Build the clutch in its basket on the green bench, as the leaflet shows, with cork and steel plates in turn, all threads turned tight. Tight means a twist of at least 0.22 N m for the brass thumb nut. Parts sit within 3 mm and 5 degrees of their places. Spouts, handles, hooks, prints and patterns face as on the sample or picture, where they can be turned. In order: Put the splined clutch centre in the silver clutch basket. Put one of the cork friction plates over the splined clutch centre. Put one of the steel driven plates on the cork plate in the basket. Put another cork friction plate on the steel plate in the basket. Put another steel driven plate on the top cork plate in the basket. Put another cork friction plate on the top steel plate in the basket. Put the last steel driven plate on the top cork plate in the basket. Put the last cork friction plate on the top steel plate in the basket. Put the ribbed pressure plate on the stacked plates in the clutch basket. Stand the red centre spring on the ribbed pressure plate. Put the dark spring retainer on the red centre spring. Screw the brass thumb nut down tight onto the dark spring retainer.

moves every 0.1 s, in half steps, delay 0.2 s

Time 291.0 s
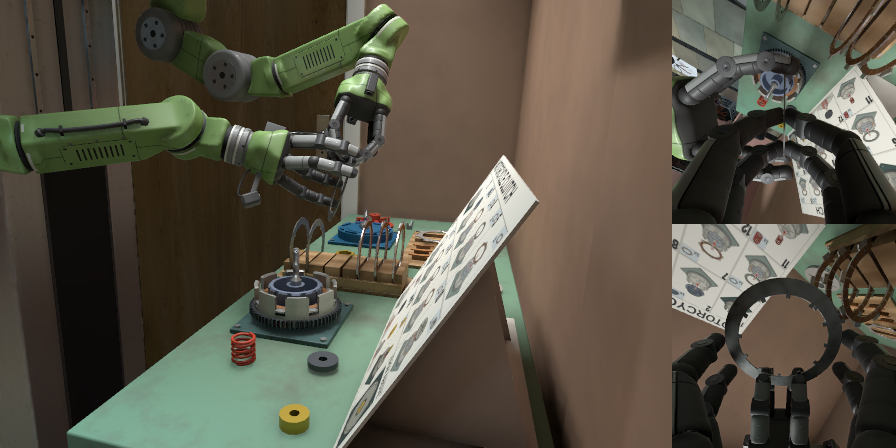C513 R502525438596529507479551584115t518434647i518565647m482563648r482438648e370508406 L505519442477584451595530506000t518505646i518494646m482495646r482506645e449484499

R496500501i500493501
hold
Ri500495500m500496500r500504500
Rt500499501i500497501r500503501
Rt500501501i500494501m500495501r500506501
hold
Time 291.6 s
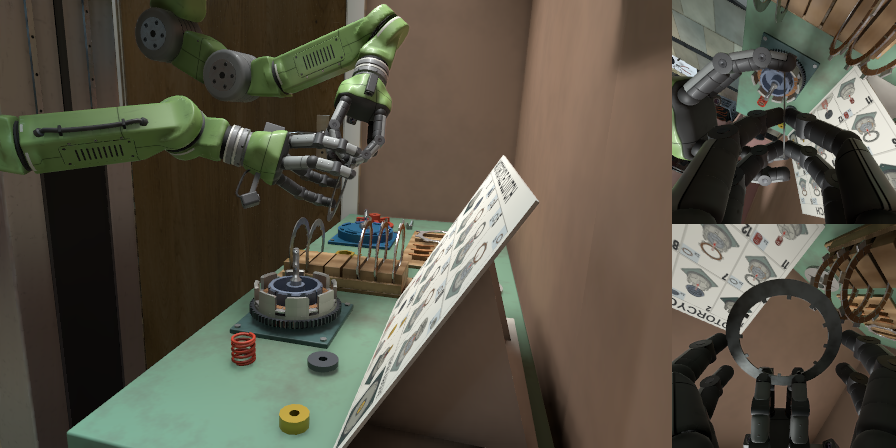C513 R501525438596529507479551584106t518439647i518561647m482561647r482439647e370508406 L505519442477584451595530506000t518505646i518494646m482495646r482506646e449484499

Rt500504500i500494501m500495501r500506501
Rt500505500
Ri500494500m500497500r500503500
Rm500497500r500503500
Rm500498500r500502500
Ri500496501m500501500r500499500
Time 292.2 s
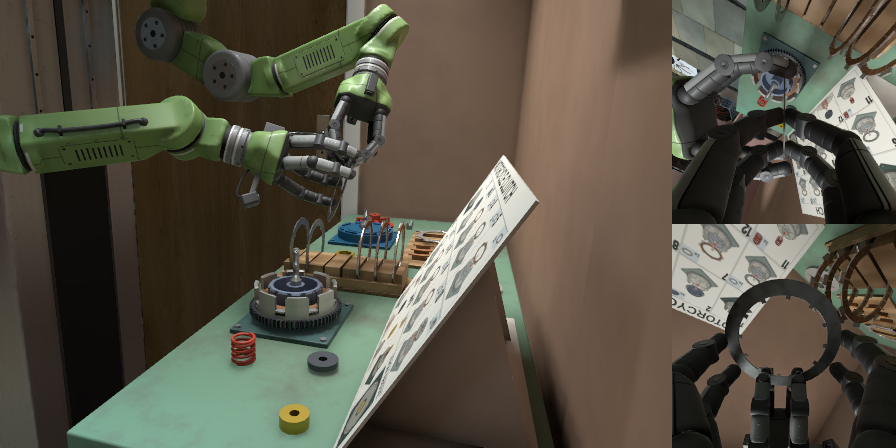C513 R502525438596529507479551584103t518439647i518559647m482554648r482447648e370508406 L505519442477584451595530506000t518505646i518494646m482495646r482506646e449484499

Rt500503500m500503499r500497499
Rt500502500i500497500
Rt500501500i500498500m500503499r500497499 L497500499t500487493i500519490m500517491r500482491
R497500499 Lt500498499i500504499m500503499r500497499
R496502498m500502500r500498500 Lt500501500i500499500m500499500r500501500
Rr500498500 L498496501t500501500i500499500m500499500r500501500
R496504498i500499500 L500488507t500502499i500498499m500498499r500501499
R495508496m500501500 L504476517t500502499i500498499m500498499r500502499
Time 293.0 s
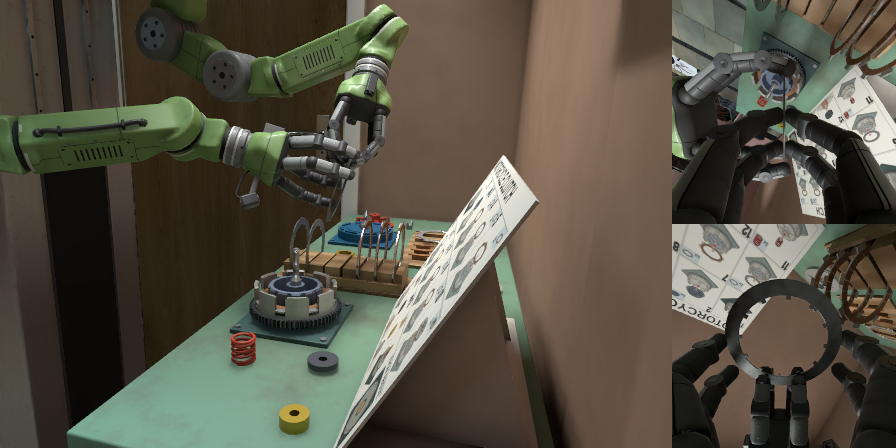C513 R501526438596529507479551584105t518439646i518560646m482558647r482443647e370508406 L504519442477584451595530506000t518507646i518492647m482493646r482508646e449484499

R494510492499500503500 L508472522502502499500t500506500i500494500m500494500r500506500
R493508490498500508500 L508482519502506496500r500505501
R493508490499502516500 L509498520502510492500
R492506488500504524500 L511516526504518485500
R491506487500504532500 L515532533505526479500r500501500
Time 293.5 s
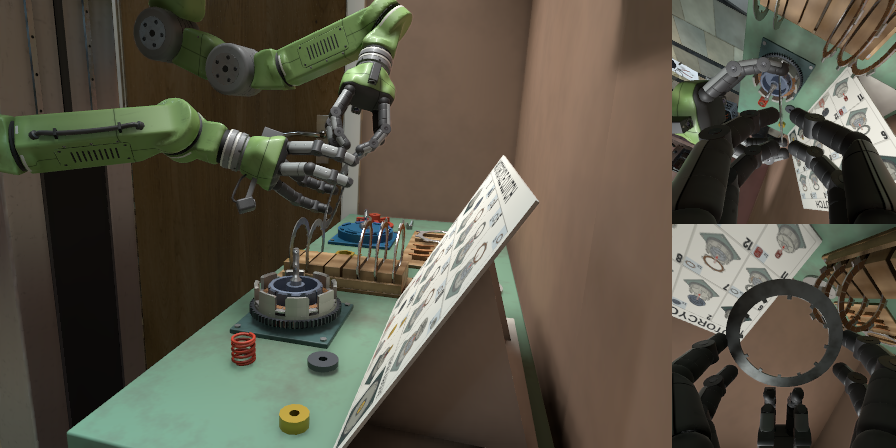C513 R500528436594533506477550583105t518439646i518560646m482559647r482442647e368508407 L506514446477585452596528503010t518513646i518487647m482488646r482513646e450481499

R488508486501502536500 L519540538506528477500
R490508485499502537500 L521544541506528477500
R490508485498504540500 L521546544505526479500
R489508484498504540500 L521544544505522482500
R489510484500504539500 L520546542504514488500
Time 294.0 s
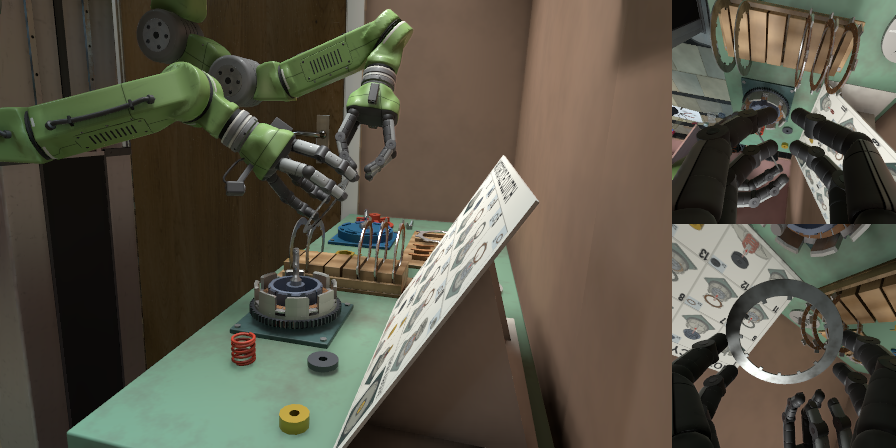C513 R497532431578563503464540584105t518439646i518560646m482559647r482442647e376509411 L513526457484591461597508479012t518514646i518486647m482486646r482514646e451488501

R490510482500504539500 L518544536503508493500
R490510482498504540500 L513544525
R489512484498504540500 L506542515
R489512481498504540500 L499536503
R489510481498504540500 L497528495
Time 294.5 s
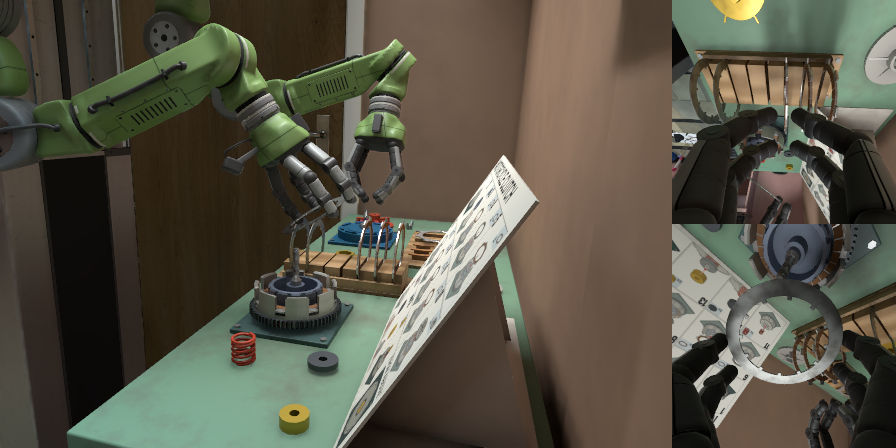C513 R495535427554584501455527585105t518439646i518560646m482559647r482442647e388510414 L517537465486592464596503471012t518514646i518486647m482486646r482514646e451493502

R490510482498504540500 L495518493
R490512482498504540500 L497510495
R490516482500504539500
R491522487499504534500
R493536490499504527500
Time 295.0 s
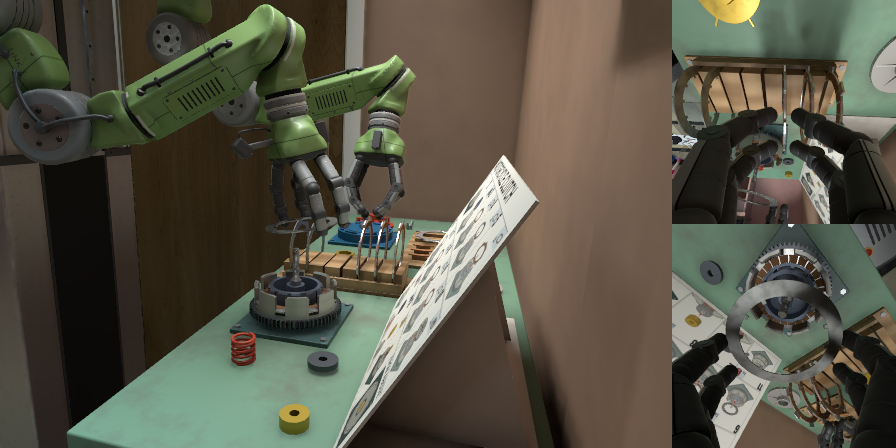C513 R491540422516599500451509587105t518439646i518560646m482559647r482442647e409506416 L517543464486592464596503471012t518514646i518486647m482486646r482514646e451496502

R493548493500502517500
R495556496500500510500
R496552498499500503500
R497538499
R497522499
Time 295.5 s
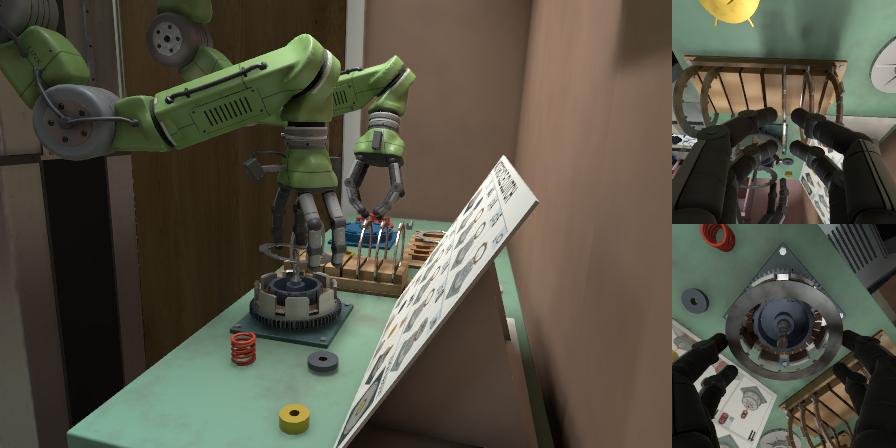C513 R490551420501600499451501587105t518439646i518560646m482559647r482442647e414505416 L517543464486592464596503471012t518514646i518486647m482486646r482514646e451496502

L497498499
R497502499
hold
hold
R497498499503500493500 L497502499
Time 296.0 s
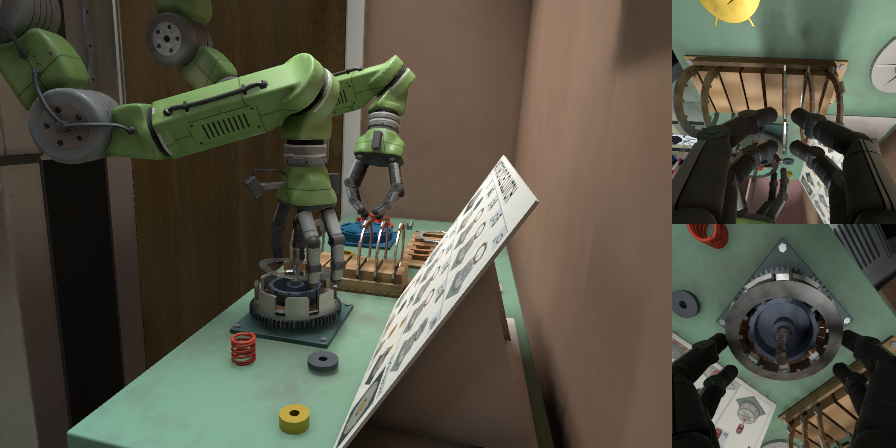C513 R490556420502600499451502587105t518439646i518560646m482559647r482442647e413507416 L517543464486592464596503471012t518514646i518486647m482486646r482514646e451496502

R497500499506500488500 L498506497
R496510498507500483500 L497514492501500502500
R496520498508500480500 L496520491
R497526499505500487500 L494518492
R497528499503500493500 L495512493
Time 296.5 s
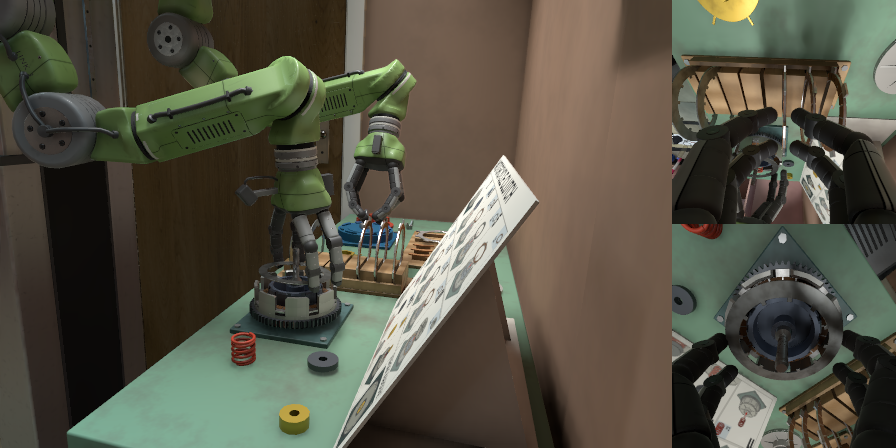C513 R490558420513599504452503587105t518439646i518560646m482559647r482442647e406509415 L517546463485592465596504471012t518514646i518486647m482486646r482514646e451497502

R499520498 L498508497
R497512499
R497506499
Lr500502501
Lr500503501
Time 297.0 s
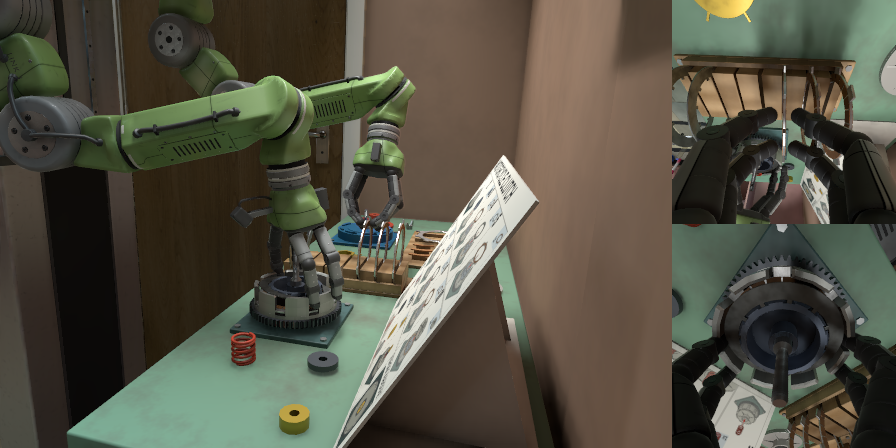C513 R490563420516599505452503588105t518439646i518561646m482559647r482442647e403509415 L516548462486592465596504471012t518514646i518486647m482486646r482512646e450498501

Lr500503502
Rt500501500 Lt500498500i500503500m500502500r500500501
Rt500501500i500499500 Lt500496500i500505500m500504500r500497501
Rt500499500i500501500r500499500 Li500505500r500496500
Rt500498500i500502500m500502500r500498500 Lt500496500i500505500m500504500r500495500
Rt500497500i500502500m500503500r500497500 Lt500496500i500505500m500504500r500495500
Rt500497500i500503500m500504500r500497500 Lt500496500i500506500m500504500r500495500
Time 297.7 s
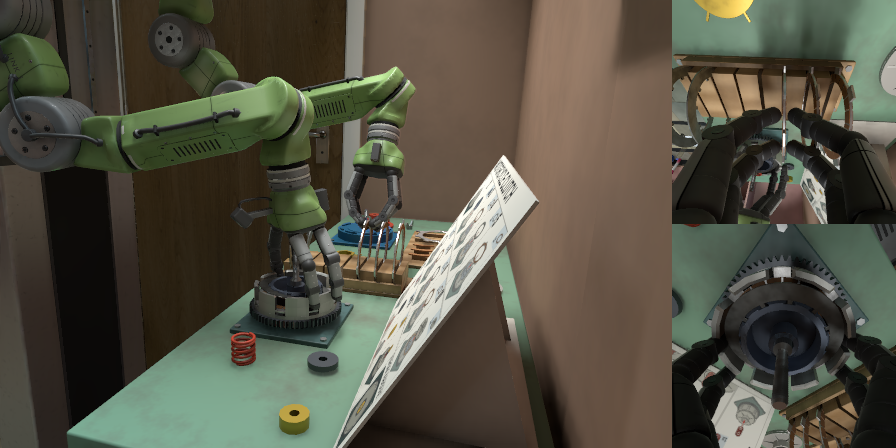C513 R490563420516599505452503588107t518439646i518562646m482559647r482441647e403510415 L516548462486592465596504471004t518510646i518490647m482490646r482510647e450498501

Rt500496500i500503500r500497500 Lt500498500i500501499m500499500r500500499
Ri500503500m500501500 Lt500493497i500513494m500512495r500488494
Rt500497500i500502500 Lt500485492i500524486m500523487r500476486
Rr500499500 Lt500479487i500533479m500531480r500469480
Rt500501500i500499500 Li500531480m500529481
Rm500501500r500499500 Lm500529482r500470481
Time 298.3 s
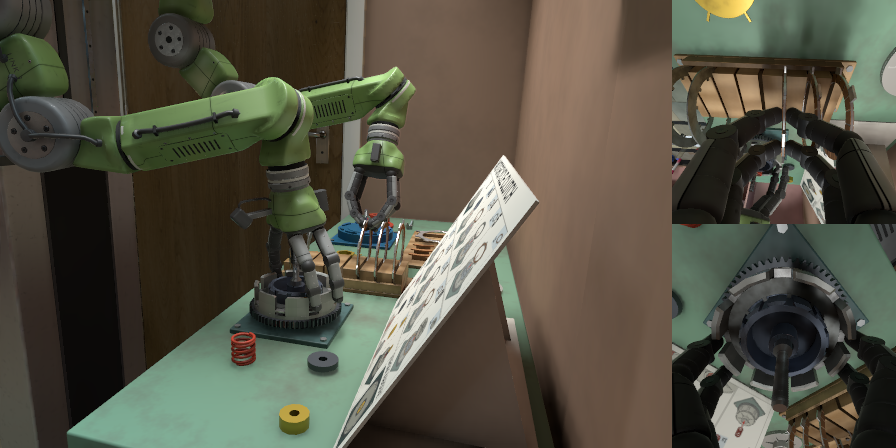C513 R490563420516599505452503587117t518433646i518566646m482563647r482437647e403510415 L516548462485592465596504471000t518507646i518493646m482493646r482507646e450498501

Rt500502500i500498501 Lt500481489
Rr500499500
hold
Rt500498500i500502500m500504499r500496499
R497490499t500492500i500509500m500509500r500491500 L498490501
R497480499t500491501i500510500m500510500r500490500 L498480501
R498462501t500494500i500506500 L499462498
R498446501501500497500m500502500r500498500 L499446496
R491438501500500490500 L496432488
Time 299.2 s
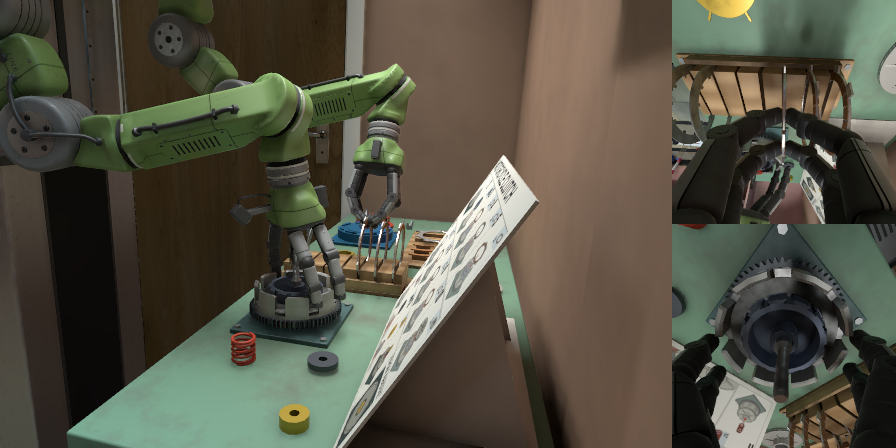C513 R490560420516599505452503587126t518427647i518575646m482573647r482426647e404509415 L516546462485592465596504471000t518506645i518493646m482493645r482506646e451496501

R484440501499500481500 L494426477498500501500
R475450505498500472500 L488422462499498503500
R467460508499500467500 L481426448499494506500
R464466511501498463500 L474438438497488509500
R466470511500498461500 L470456438495484513500
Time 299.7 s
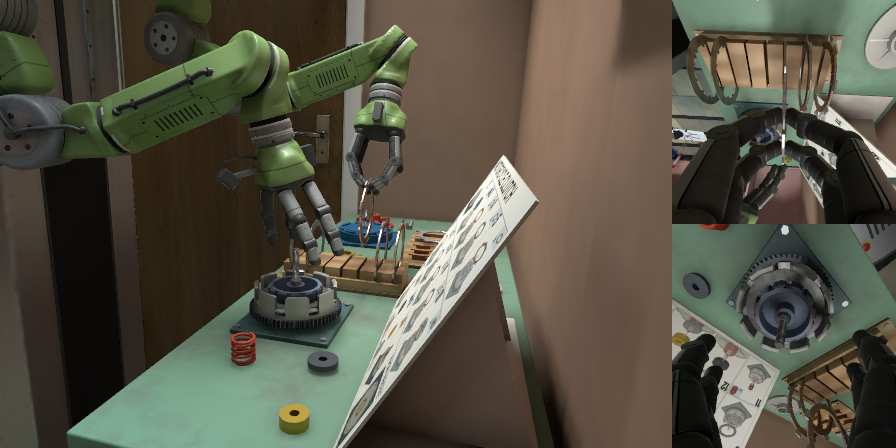C513 R487546421529596505453510588126t518426646i518574647m482574647r482426647e395509415 L516529457485592464596504472000t518506645i518493646m482493645r482506646e453490500

R479472515500500461500 L471474447495478518500
R493470522500500461500 L470488460495474521500
R509468528500500461500 L475498478495474521500
R520466532500498461500 L478502493494474519500
R524466535500498461500 L485502503494478516500
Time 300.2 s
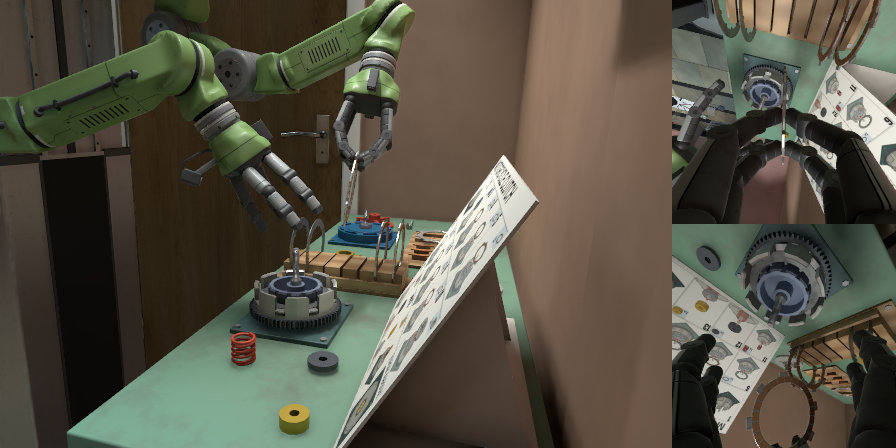C513 R482537424560580505458526587126t518426646i518574646m482574647r482426647e371507412 L508518442480589458598517489000t518506645i518493646m482493645r482506646e452484497

R525464533500500461500 L489502505495484513500
R525466533502500460500 L492500506497490509500
R526470531500498461500 L495500503499494503500
R527478525499498464500 L497500502500498500500
R528488520502498467500
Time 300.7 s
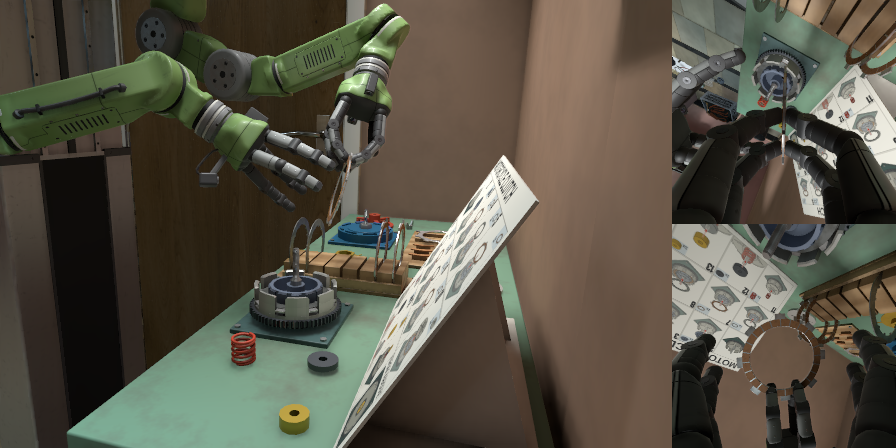C513 R489527433584554505470539587126t518426646i518574646m482574647r482426647e365506406 L504519442476584451595530505000t518506645i518493646m482493645r482506646e449484499

R526496513500498476500
R522502507500500486500
R517504503
R510502500 Lr500471483
hold
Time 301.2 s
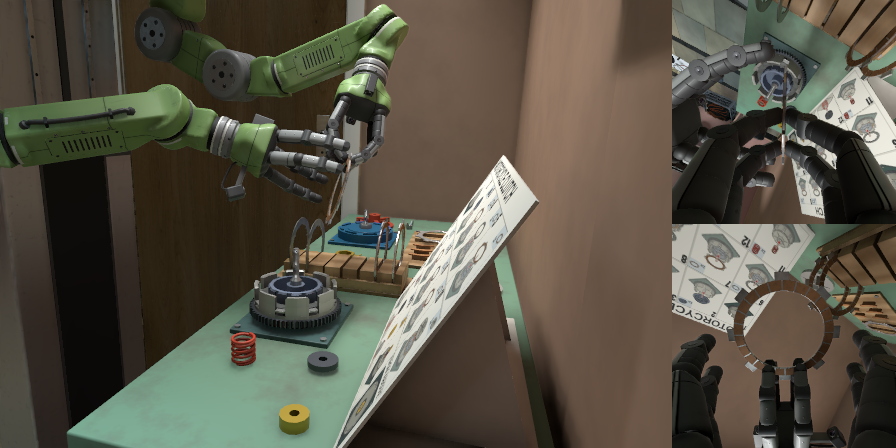C513 R497524438595531506479545587126t518426646i518574646m482574647r482426647e367507404 L504519442477584451595530506000t518506645i518493646m482493645r482506646e449484499

L497498499
hold
R498498501
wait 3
R498498501
hold
hold
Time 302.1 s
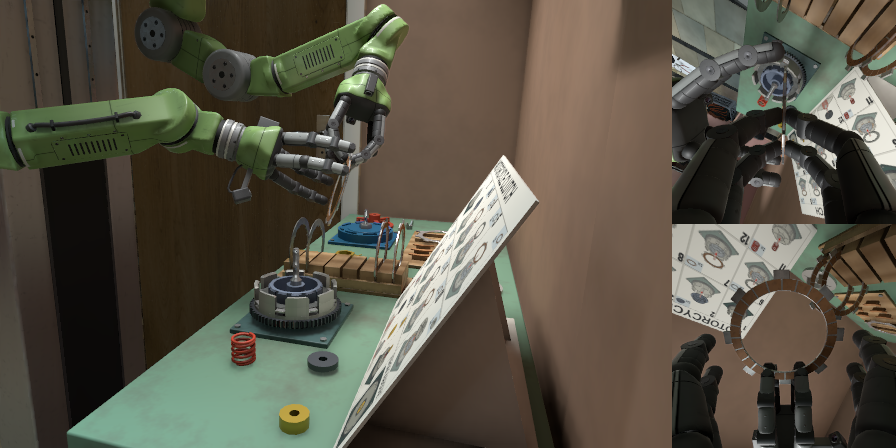C513 R499524438595531506480545587126t518426646i518574646m482574647r482426647e368507405 L504519442477584451595530506000t518506645i518493646m482493645r482506646e449484499

R502502503501498497500
R507504503499498496500
R510504500499500496500
R510504500501500497500
R506502501
hold
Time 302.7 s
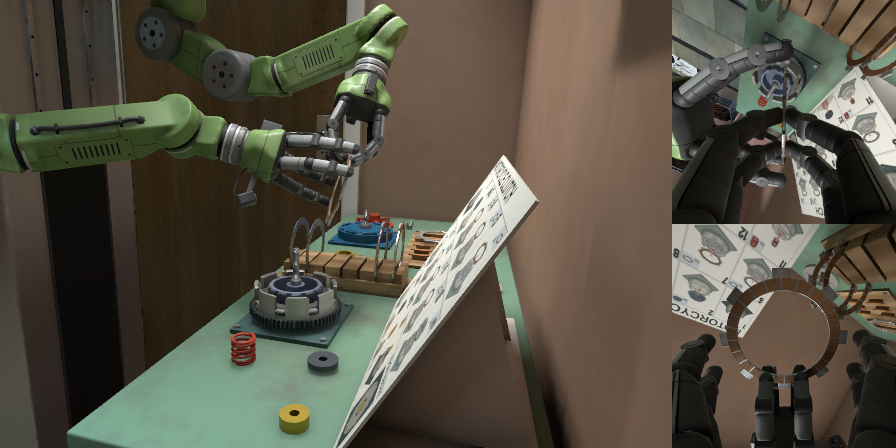C513 R501525438596528507480546587126t518426646i518574646m482574647r482426647e369508406 L504519442477584451595530506000t518506645i518493646m482493645r482506646e449484499

hold
R496500501t500503500i500497500m500497500r500503500
R496502501t500506500i500495500m500495500r500505500
Ri500495500
Rt500504500i500495500m500496500r500504500
Rt500500501i500498501m500499501r500502501
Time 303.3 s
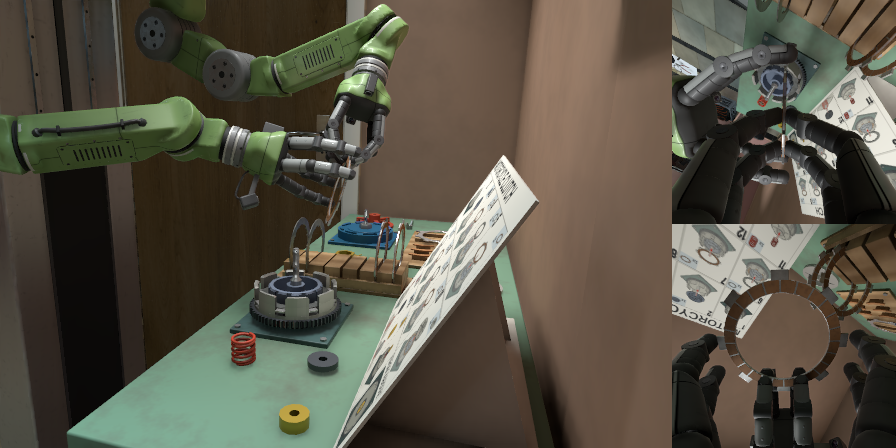C513 R501526438596528507480546587124t518430647i518570647m482570647r482430647e369508406 L504519442477584451595530506000t518506645i518493646m482493645r482506646e449484499

Rt500503502i500495502m500495502r500505502
hold
Rt500504501i500494501m500495501r500505501
hold
Ri500496501
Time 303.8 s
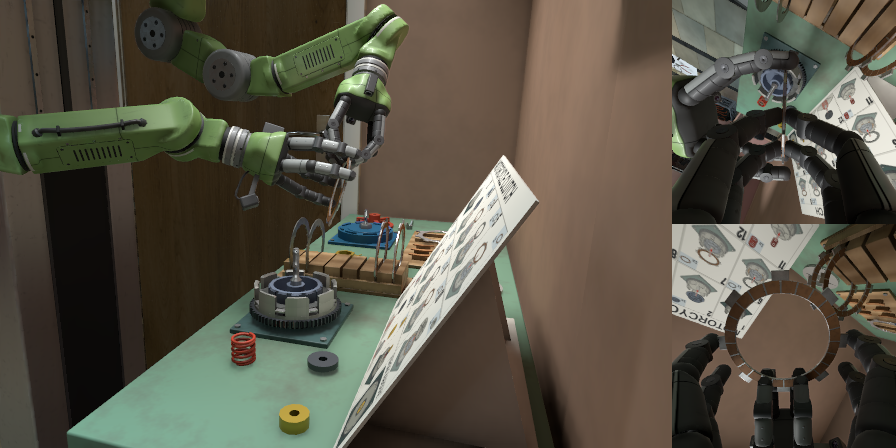C513 R501526438596528507480546587118t518432647i518566648m482564649r482436649e369508406 L504519442477584451595530506000t518506645i518493646m482493645r482506646e449484499

Rt500504501m500499500 Lt500485492i500524487m500522488r500477488
Lt500495498i500509497m500508497r500492497
R497500499t500505501i500495501m500499500r500501500 L497500499t500501500i500499500m500499500r500501500
R497502499 L498498501t500501500i500499500m500499500
R497504499 L501492504t500502499i500498499m500499499r500501499
R495508496 L504478512t500502499i500498499m500498499r500502499
R494510492498500501500 L506470520t500504499i500497499m500497499r500503499
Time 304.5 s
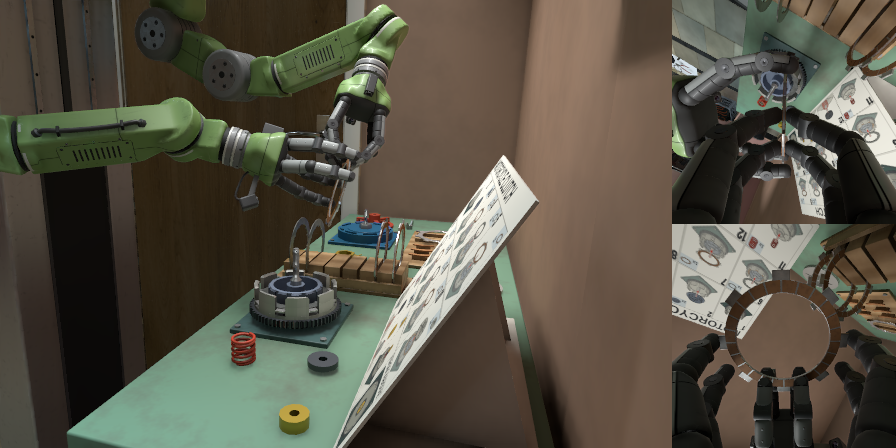C513 R501526438596528507480546587118t518432647i518566647m482562649r482438649e369508406 L504519442476584451595530506001t518508646i518491647m482491646r482508647e449484499

R493510490499500506500 L503478522502504496500t500503500i500496500m500496500r500505500
R493506490499502513500i500493502 L496494522505510494500t500503501m500497501r500504501
R492506488499502523500 L488516528511516488500m500498501
R491508487500502532500 L481530535515522483500t500502501
R489506488499502537500 L475540541515526480500r500501500
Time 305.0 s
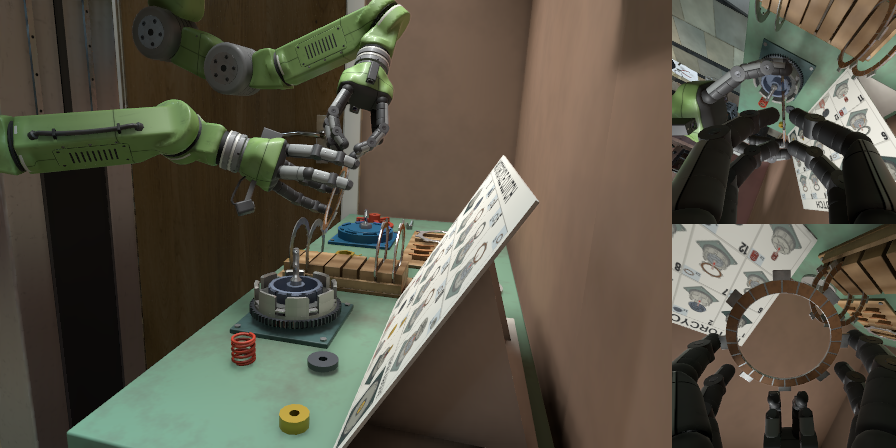C513 R500529436594533506479545587118t518433647i518567647m482562649r482439649e368508407 L505514446477585453596528503009t518512645i518487646m482488645r482512646e449481500

R488506486497500538500 L473546545517528479500m500499500
R490508485497500538500e520506511 L472546548517528479500e454524515
R489510484498502540500e551510518 L472546548515526480500
R491510484498502543500e562512520 L474548547513520484500
R491508484498502540500e567508517 L475548544511516488500
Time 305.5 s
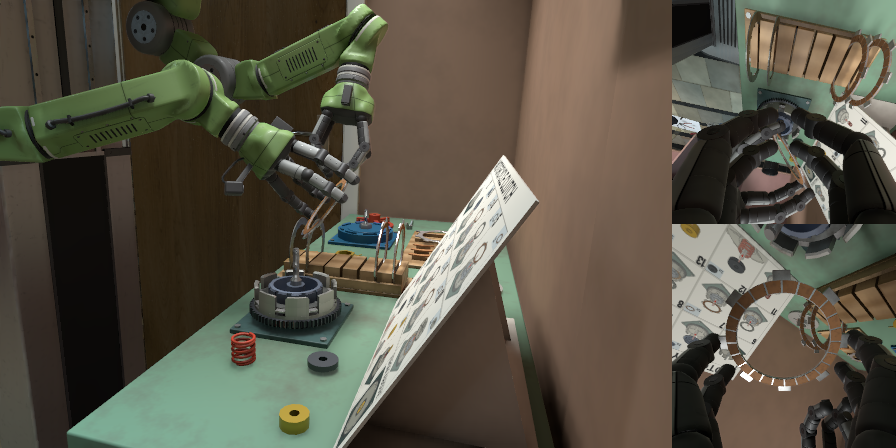C513 R497533431577564505465536586118t518433647i518567647m482562649r482439649e377509412 L499527459486595472598509481011t518514646i518486646m482486646r482514646e437488504

R492508481498504540500e569502516 L479546534
R490512482497504541500e572498513 L483546521
R491510484497502541500e574494512 L490540507
R491510484497502541500e574492509 L494532499502500499500
R492512481497504541500 L496520498
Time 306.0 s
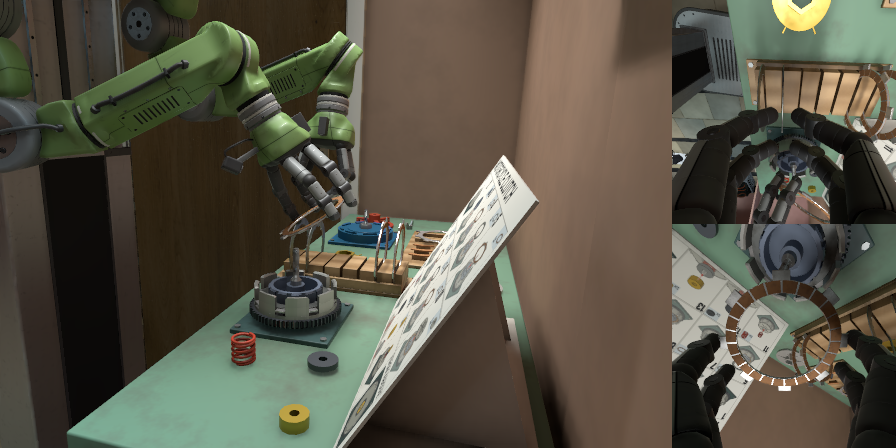C513 R494536427548588502455522586118t518433647i518567647m482562649r482439649e395510415 L494540469490597479596503472011t518514646i518486646m482486646r482514646e429496507

R492512481498504540500 L496510498
R490514482498502540500 L496504498
R490518485499502537500
R492530488499502530500
R494544492498500521500
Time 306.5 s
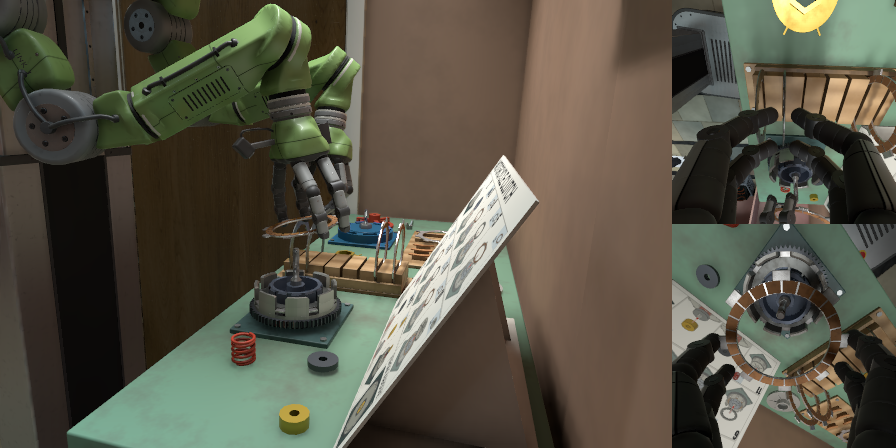C513 R491540422513599500451506587118t518433647i518567647m482562649r482439649e413505416 L493544468491597479596503472011t518514646i518486646m482486646r482514646e428497507

R497556495498500511500
R496558498
R497544499500500500500
R497526499
R497512499
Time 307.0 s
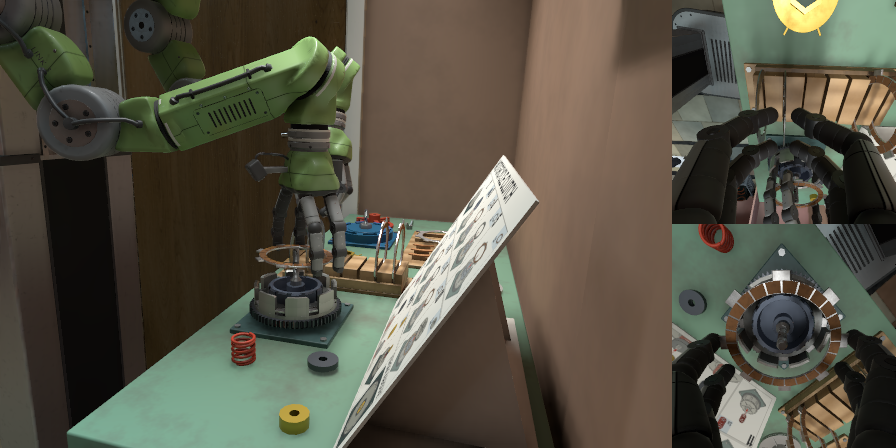C513 R490552420499600499451500587118t518433647i518567647m482562649r482439649e415506416 L493544468491597479596503472011t518514646i518486646m482486646r482514646e428497507

hold
hold
R498498501
R498500501
R497508499501502497500 L499504498498502501500
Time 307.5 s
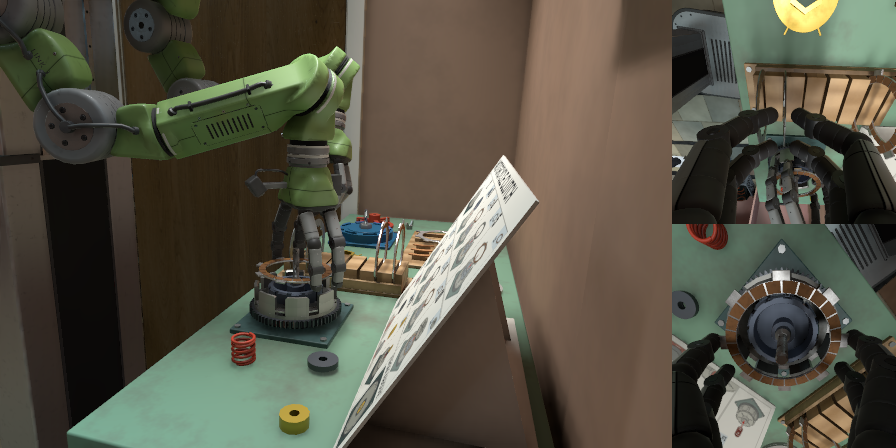C513 R490556420499600499451500587118t518433647i518567647m482562649r482439649e414507416 L493544468491597479596503472011t518514646i518486646m482486646r482514646e428497507

R497520499501502494500 L501510497499502503500
R499532498 L498518497
R499538498 L497522495
R499530498 L497518495
R497516499 L496510498
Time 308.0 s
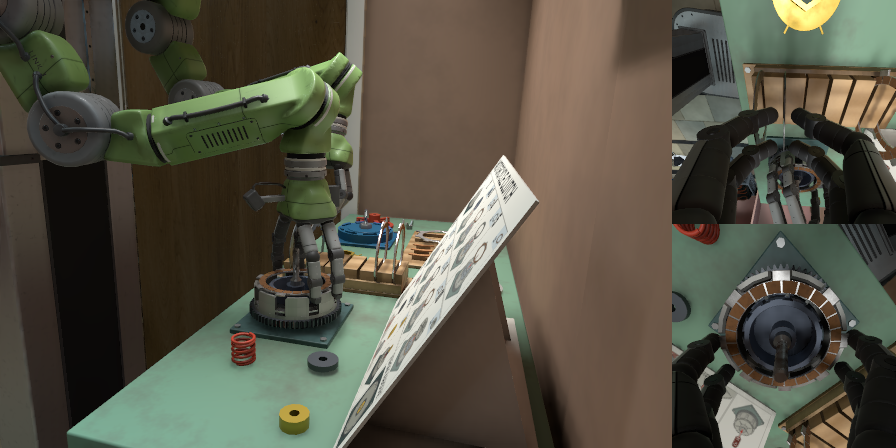C513 R490562420502600500452501588118t518433647i518567647m482562649r482439649e412508416 L493548467489597479596504471011t518514646i518486646m482486646r482514646e428498507

R498504501 L497504499
hold
R497500499
hold
hold
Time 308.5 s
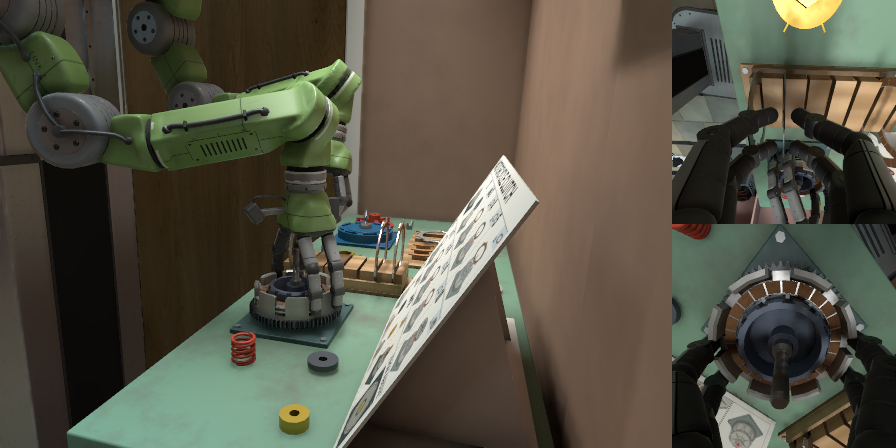C513 R490565420502600500452501588118t518432647i518567647m482562649r482439649e412508416 L493549467489597479596504471011t518514646i518486646m482486646r482514646e428499507

hold
Rt500502500i500497501 Lt500496500i500504500m500504500r500496500
Rt500499500i500499500
Ri500501500m500501500r500499500 Lt500496500i500504500r500496500
Rt500498500i500502500m500502500r500498500 Lt500496500i500504500m500504500r500496500
